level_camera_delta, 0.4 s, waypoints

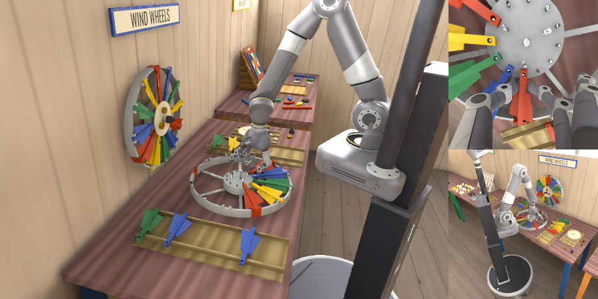R 142 654 1123, -1 100 4, -69 -4 72, 18, tips 0 -21 175, 30 108 170, 0 20 178, -30 105 171. Base. Camera 1520, 1 46 89, 100 -2 0

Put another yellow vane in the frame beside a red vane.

R498455526501501499501t500499500i500515489m500500500r500519486 B500500500
